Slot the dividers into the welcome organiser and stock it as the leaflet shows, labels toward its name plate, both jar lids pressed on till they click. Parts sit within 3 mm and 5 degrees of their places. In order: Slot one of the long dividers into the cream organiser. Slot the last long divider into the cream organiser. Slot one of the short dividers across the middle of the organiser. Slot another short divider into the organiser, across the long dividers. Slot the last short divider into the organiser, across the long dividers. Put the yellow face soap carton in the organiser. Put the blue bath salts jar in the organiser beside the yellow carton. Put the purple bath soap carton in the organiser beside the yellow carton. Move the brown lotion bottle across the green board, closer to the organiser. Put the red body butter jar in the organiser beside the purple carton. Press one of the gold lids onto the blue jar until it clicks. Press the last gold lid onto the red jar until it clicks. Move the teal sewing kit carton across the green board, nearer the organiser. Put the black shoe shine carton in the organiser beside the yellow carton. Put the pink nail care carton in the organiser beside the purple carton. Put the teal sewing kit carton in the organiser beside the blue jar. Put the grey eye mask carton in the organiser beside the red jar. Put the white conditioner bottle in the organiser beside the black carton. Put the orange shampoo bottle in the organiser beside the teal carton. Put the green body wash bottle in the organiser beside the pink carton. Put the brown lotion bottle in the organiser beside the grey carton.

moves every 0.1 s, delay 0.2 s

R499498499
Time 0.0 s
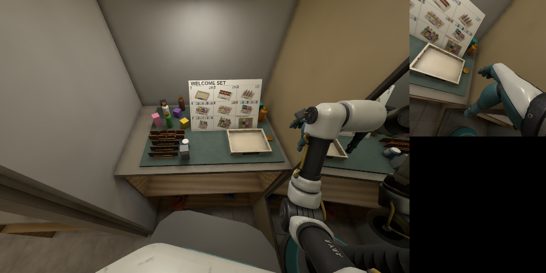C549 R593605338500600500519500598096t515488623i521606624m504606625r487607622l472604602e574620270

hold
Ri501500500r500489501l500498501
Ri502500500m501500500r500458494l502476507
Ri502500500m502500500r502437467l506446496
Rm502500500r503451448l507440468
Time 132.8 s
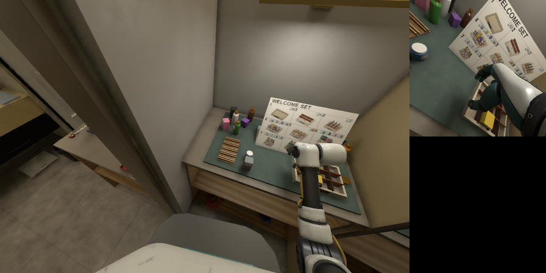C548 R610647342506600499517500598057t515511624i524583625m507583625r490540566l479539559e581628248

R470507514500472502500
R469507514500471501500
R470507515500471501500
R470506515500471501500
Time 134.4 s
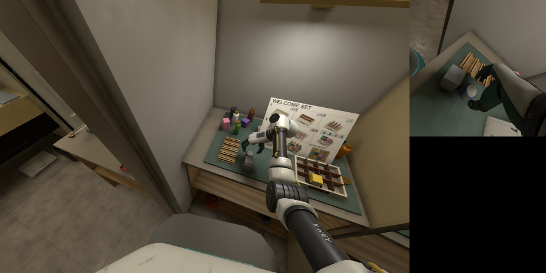C549 R568658362500600500405500530057t515511624i524583625m507583625r490540566l479539559e565612284

hold
hold
R499507499500501500500
R499515499
R499519499500501500500
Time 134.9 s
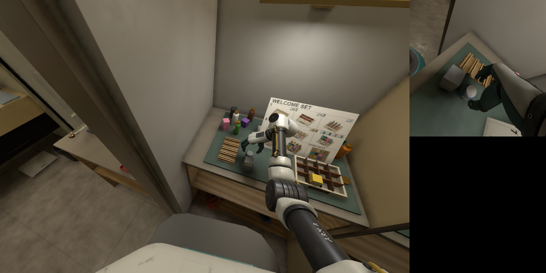C548 R568658362500600500405500530057t515511624i524583625m507583625r490540566l479539559e564612285

R499516499
R499509499
hold
hold
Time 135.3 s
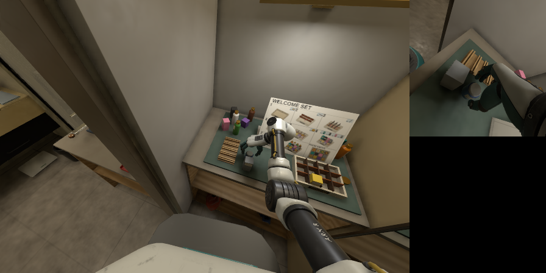C548 R568665362500600500405500531057t515511624i524583625m507583625r490540566l479539559e564612285

hold
Rt500505500i500495500m500495500
hold
Rt500505500i500495500m500495500
Rt500504500i500495500m500495500
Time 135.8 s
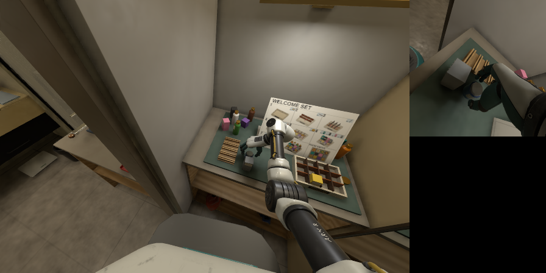C548 R568666362500600500405500531055t515512624i524582625m506582625r490540566l479539559e564612284

Rt500504500i500495500m500495500
Rt500504500i500495500m500495500
Rt500504500i500495500m500495500
Rt500499500i500495500m500499500
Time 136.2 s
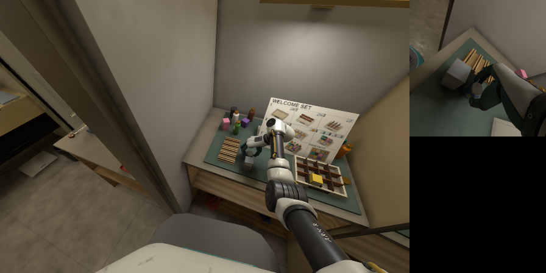C548 R568666362500600500405500531041t515518624i524574625m506574625r490540566l479539559e564612284

Rt500503500i500499500m500499500
Rt501508499i499498500m500497499r500501498l500500499
Rt501512498i499497499m500495498r500500497l500500497
Rr500500497l501500497
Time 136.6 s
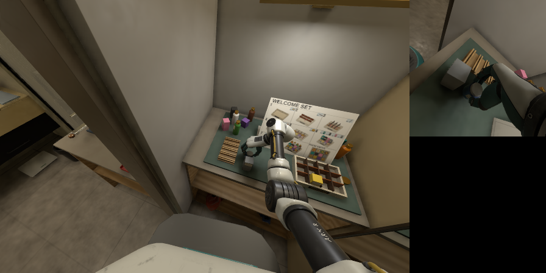C548 R568666362500600500405500531039t515517625i524571626m506573626r490540566l479539559e564612284

Rt501511498i500494498m500494498r500500497
Rr500500497l501501498
Rt500511498r500500497l500500498
Ri499494499r500500497l500500498
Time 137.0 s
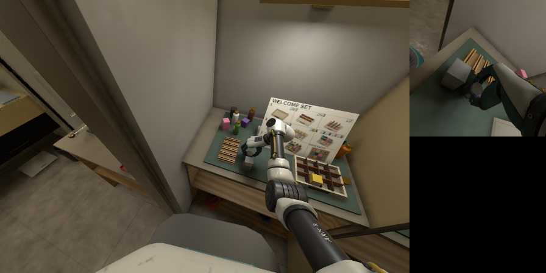C548 R568666362500600500405500531037t515520624i524571625m507572625r490540562l479539556e564612284

Rr500501497l500500498
R499497499
R501493499500502500500r500501498l500501498
R503488498500505500500
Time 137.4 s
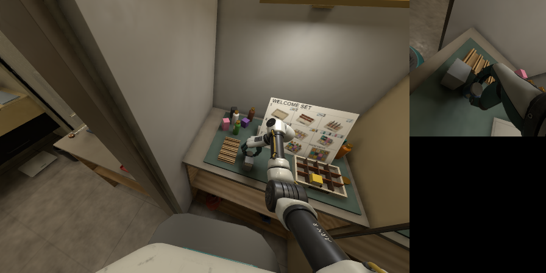C548 R568666362500600500405500531037t515520624i524571625m507572625r490541558l479540553e564612284

R509485495500511500500
R515484492500517499500r500501499l500501499
R520484490499523499500
R523484490499526500500
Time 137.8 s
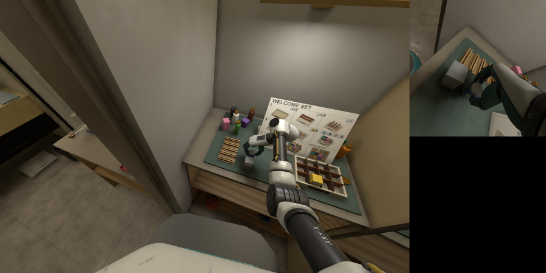C549 R571662361500600500409500540037t515520624i524571625m507572625r490541557l478541552e565614282

R524485489499527500500r499501499
R525486487500526499500
R525486485500526499500
R526487483500526500500
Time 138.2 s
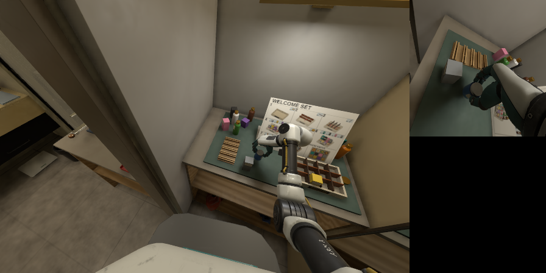C548 R580657357500600499428501569037t515520624i524571625m507572625r490542556l478542551e570620272

R528488481500527500500
R528490480500526499500
R528490479500527499500
R528491478500526499500
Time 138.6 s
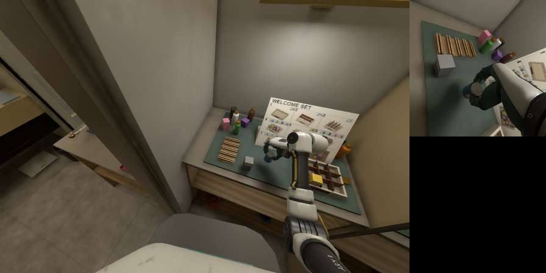C548 R593652350501600499462501592037t515520624i524571625m507572625r490542556l478542551e577626258

R529492478500526499500
R529493478500526499500
R530494479500527500500
R531496480500527500500
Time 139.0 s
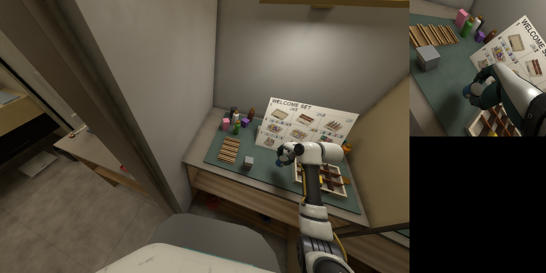C548 R605649342501600499497501600037t515520624i524571625m507572625r490542556l478542551e583627247

R533498481500526500500
R534501481500526500500
R534503482500526500500
R532505484500524500500
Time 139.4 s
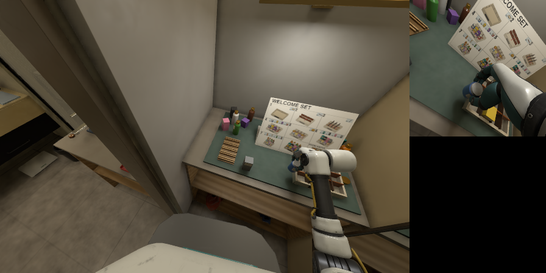C548 R616649335500600499529501596037t515520624i524571625m507572625r490542556l478542551e588626241

R525507488500519499500
R516507492500512499500
R507505496
R502501499500502500500
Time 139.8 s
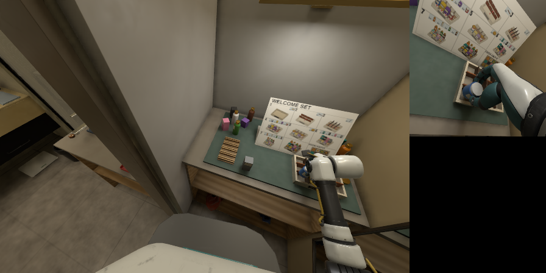C548 R629652329499600499557501582037t515520624i524571625m507572625r490542556l478542551e592625235

hold
hold
hold
R498503500500499499500
R498508500500498499500
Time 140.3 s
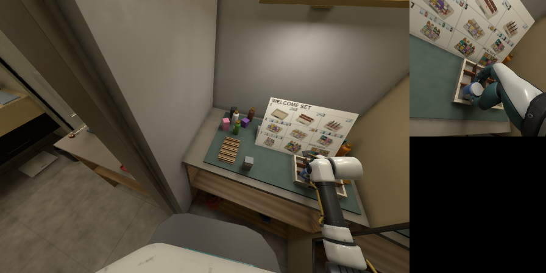C548 R630653329499600499559501581037t515520624i524571625m507572625r490542556l478542551e592625235

R498513500
R499514500
R499515500
R499515500
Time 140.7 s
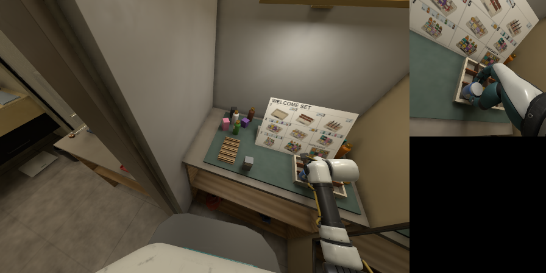C548 R629657329500600499557501582037t515520624i524571625m507572625r490542556l478542551e591625235

R499511500
R498507500
R498503500
hold
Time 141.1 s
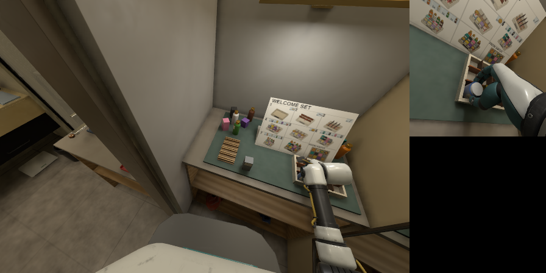C548 R629663329500600499557501582037t515520624i524571625m507572625r490542556l478542551e588627235

hold
hold
Rt501506500i500497500m500497500
Rt501500500i500499500m500499500
Rt500498500i500502500m500502500
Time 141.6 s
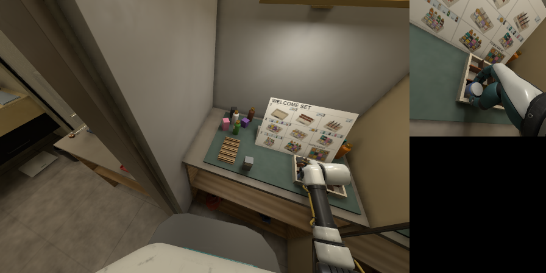C548 R629664329500600499557501582037t515520624i524571625m507572625r490542556l478542551e588627235

Rt500496500i500504500m500504500
Rt499493500i500510500m500510500r500499502l500499501
Rt500494500m500508500r501497503l500499503
Rr500499506
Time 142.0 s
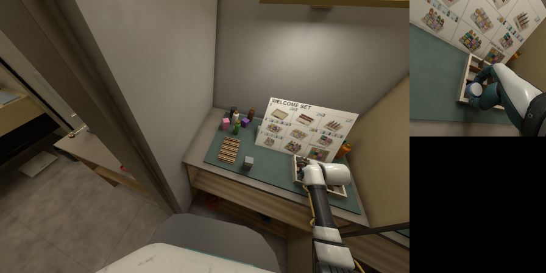C548 R629664329500600499557501582044t515516625i524575625m507575625r490542556l478542551e588627235

Rt500499500r500499504l501499506
hold
Rr500500502l500500503
Rr500500502l500500502
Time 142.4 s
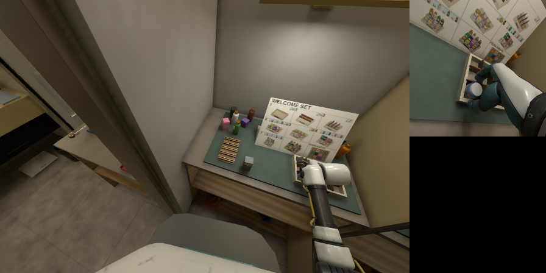C548 R629664329500600499557501582056t515511625i524582625m507582625r490540562l478540556e588627235

Rr500500502
Rr500500502
Rr500500502l501499501
R499495499r500500502
R499488499
R499479499
R498469500
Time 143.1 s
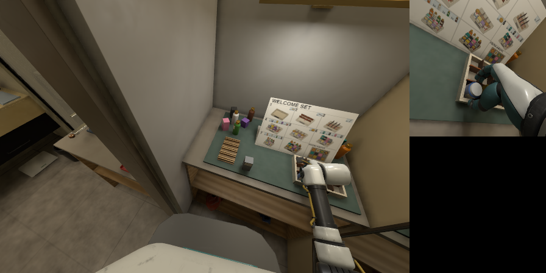C548 R629663329500600499557501582056t515511625i524582625m507582625r490540565l479539560e588627235

R497462505501503502500
R495458512504509504500
R494457519506513505500
R495460523506512505500
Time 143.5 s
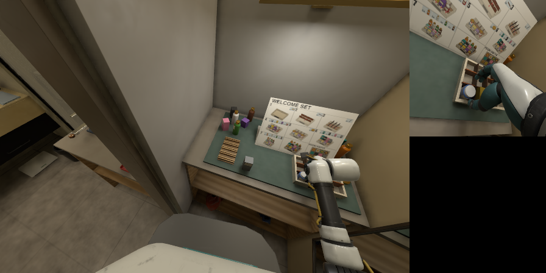C548 R629651330498600500560501580056t515511625i524582625m507582625r490540566l479539560e592624238

R496465523505510504500
R498473518503508502500
R499483511502505501500
R499491505
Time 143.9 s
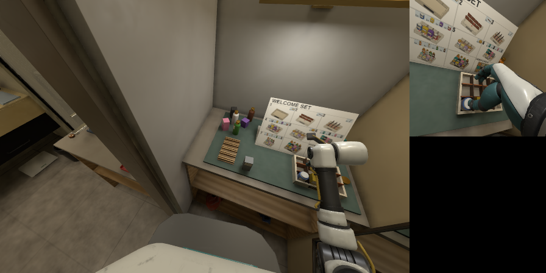C548 R627636339493599509572499570056t515511625i524582625m507582625r490540566l479539560e590623249

hold
hold
hold
B501500503
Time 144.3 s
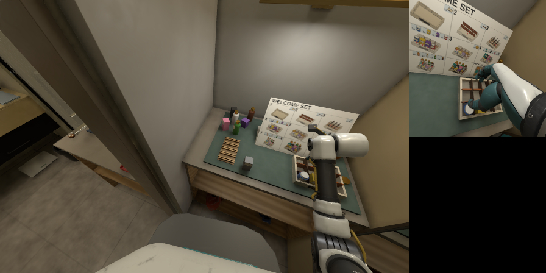C548 R627634341493599510574499568056t515511625i524582625m507582625r490540566l479539560e589622251

B503498513
B507496528
B511495542
B514494554
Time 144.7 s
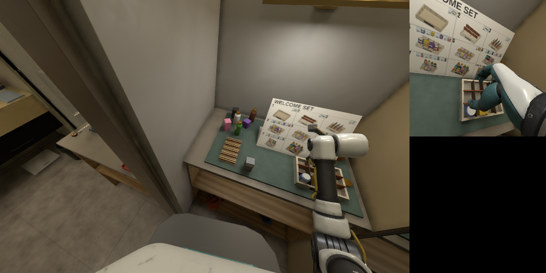C548 R627633341493599510574498568056t515511625i524582625m507582625r490540566l479539560e590623251

B516493564
B518492570
B519492574
B518492573
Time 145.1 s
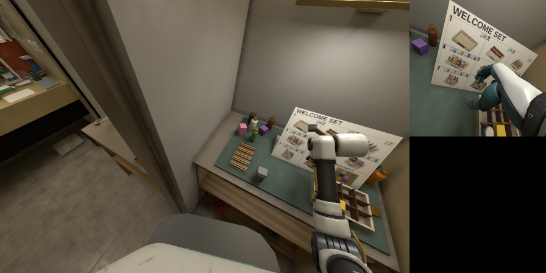C548 R627634341493599510574499568056t515511625i524582625m507582625r490540566l479539560e589623248

B518493570
B516493563
B513494553
B510495542
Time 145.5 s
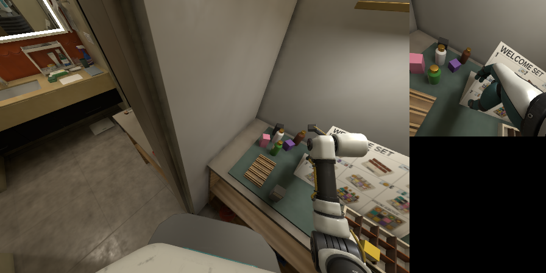C548 R627634341493599510574499568056t515511625i524582625m507582625r490540566l479539560e589623249

B507497527
B503499512
hold
hold
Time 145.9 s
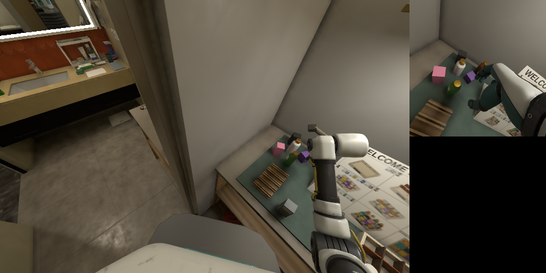C549 R627634341493599510574499568056t515511625i524582625m507582625r490540566l479539560e589623250

hold
hold
hold
hold
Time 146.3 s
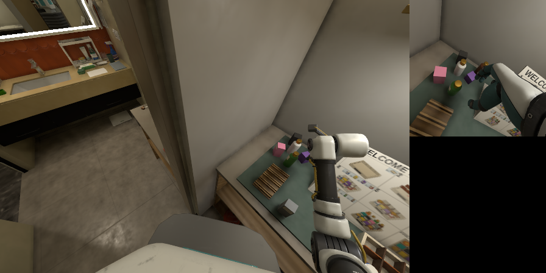C548 R627633341493599510574498568056t515511625i524582625m507582625r490540566l479539560e590623252

hold
hold
R505502506502504501500t500502500i500499500m500499500
R513507514504509502500t500506499i499497500m499497499r500500498l500501498
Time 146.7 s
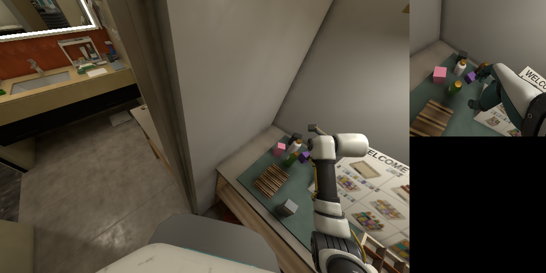C548 R627634341493599510574499568056t515511625i524582625m507582625r490540566l479539560e589623251

R521514521506514503500t500502500i500499500m500499500r500501500l500500499
R525519525507517503500t500506500i500496500m500496500r500500499l500500499
R527524525508518503500t500499500i500499500m500500501r500500501l500500501
R527528523508518504500
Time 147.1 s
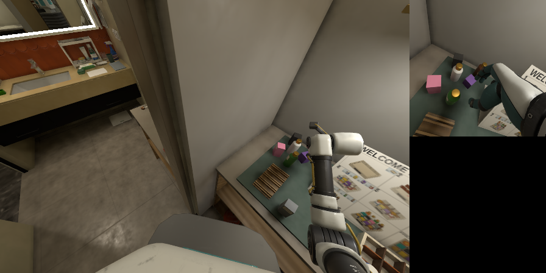C548 R633638348491598517582498557050t515515624i524580625m506580625r490540565l479539559e588622255

R525531518508518504500i500501500m500501500
R521532514507517504500i500501500
R516527509506513503500
R511520505504509502500
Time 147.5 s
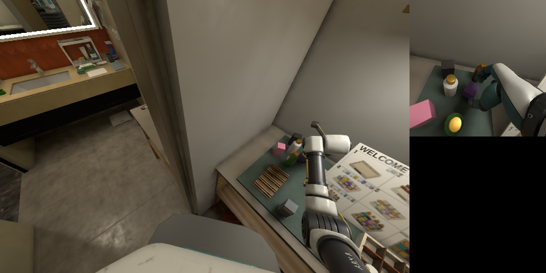C548 R644650357490595529594499535050t515514624i524579625m506580626r490540566l478539560e586619263

R506510502
R501503500501502500500
hold
hold
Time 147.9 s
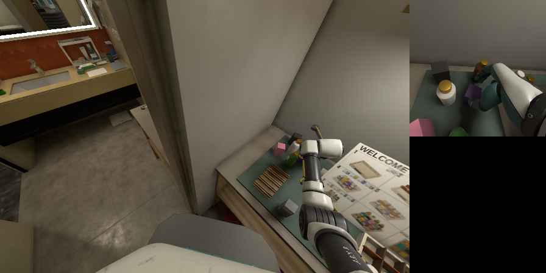C548 R648657359491594534597500525050t515514624i524579625m506580625r490540566l478539560e585617267

R498506499500502500500t500497500i500503500m500503500
R498514499500503500500
R498518499t500497500
R499514500
